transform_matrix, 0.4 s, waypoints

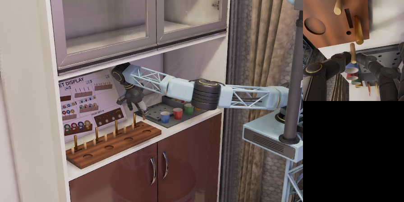R 639 474 97, -2 -43 -90, 98 -18 7, 5, tips 0 -15 175, 30 98 175, 0 13 178, -30 97 176. Camera -949 1700 970, 72 -58 -37, -63 -77 -1
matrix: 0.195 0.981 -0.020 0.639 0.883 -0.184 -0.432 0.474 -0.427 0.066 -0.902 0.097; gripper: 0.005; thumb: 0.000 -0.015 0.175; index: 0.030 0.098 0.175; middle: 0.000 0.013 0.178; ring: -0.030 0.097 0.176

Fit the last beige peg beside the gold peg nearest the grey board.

matrix: 0.189 0.982 -0.017 0.632 0.887 -0.178 -0.427 0.489 -0.422 0.065 -0.904 0.080; gripper: 0.000; thumb: 0.000 0.004 0.165; index: 0.030 0.097 0.176; middle: 0.000 -0.019 0.161
